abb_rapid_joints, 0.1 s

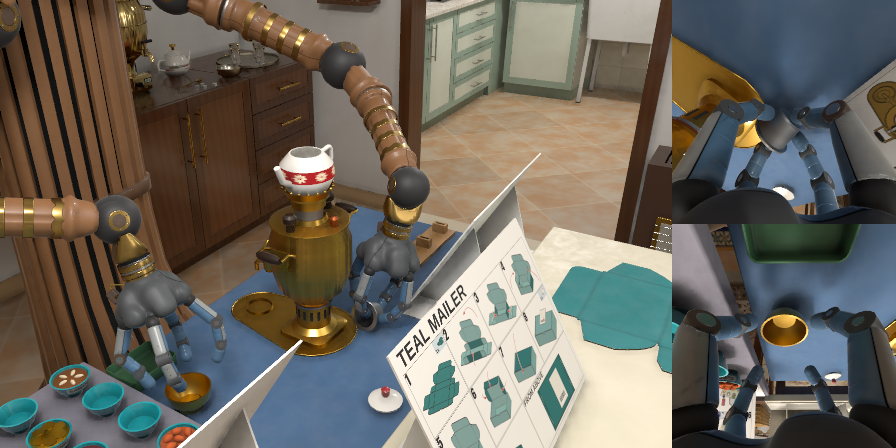R joints 74 71 -121 122 36 -65 20, 576 -316 786, 37 0 -93, 66 70 27, 104, tips 0 -62 179, 62 0 179, 0 62 179, -62 0 179. L joints 23 69 -103 62 92 -70 -59, 733 78 735, -18 -18 -97, 10 97 -20, 27, tips 0 25 177, 31 0 178, 0 -21 175, -30 -1 178. Torso joints 358. Base. Camera 1306 -900 1504, -50 74 -45, 83 55 -2
T_ROB_R: MoveAbsJ [74.2,70.9,-121.5,122.3,35.7,-65.2,20.1], vmax, fine, tool0;
T_ROB_R: g_MoveTo 104.2;
T_ROB_R: Set_thumb [0.0,-61.9,178.9];
T_ROB_R: Set_index [61.9,0.1,178.9];
T_ROB_R: Set_middle [0.2,62.0,178.9];
T_ROB_R: Set_ring [-61.7,0.2,179.1];
T_ROB_L: MoveAbsJ [23.2,68.8,-103.3,62.2,92.1,-69.5,-58.6], vmax, fine, tool0;
T_ROB_L: g_MoveTo 27.0;
T_ROB_L: Set_thumb [0.0,25.1,176.6];
T_ROB_L: Set_index [31.0,-0.5,177.8];
T_ROB_L: Set_middle [0.4,-21.5,174.7];
T_ROB_L: Set_ring [-30.2,-0.5,178.0];
Set_torso [358.0];
Set_base [0.0,0.0,0.0];

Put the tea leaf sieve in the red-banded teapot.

T_ROB_R: g_MoveTo 104.4;
T_ROB_R: Set_thumb [0.0,-62.1,179.0];
T_ROB_R: Set_index [62.0,0.1,178.9];
T_ROB_R: Set_middle [0.2,62.1,178.8];
T_ROB_R: Set_ring [-61.6,0.2,179.0];
T_ROB_L: MoveAbsJ [23.3,68.8,-103.3,62.2,92.1,-69.6,-58.6], vmax, fine, tool0;
T_ROB_L: g_MoveTo 25.7;
T_ROB_L: Set_thumb [0.0,23.6,176.1];
T_ROB_L: Set_index [22.2,0.0,174.0];
T_ROB_L: Set_middle [0.4,-21.2,174.7];
T_ROB_L: Set_ring [-21.5,0.1,174.2];
Set_base [-0.1,0.0,0.0];
